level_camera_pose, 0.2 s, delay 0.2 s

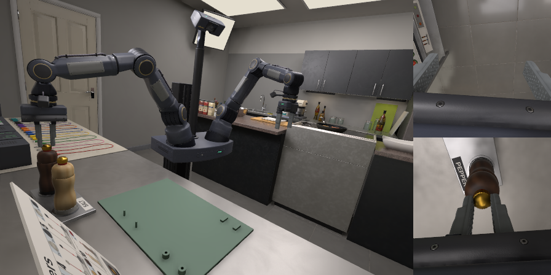R -497 236 637, -1 100 -1, -74 -2 -67, 21. L 401 152 992, 0 100 0, 75 0 66, 110. Base. Camera 1291, 3 25 97, 99 -11 0
R376559409499600499426498433021 L600538498500600500575500566110 B500500500

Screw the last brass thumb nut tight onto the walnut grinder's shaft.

R375559409499600499424498435016
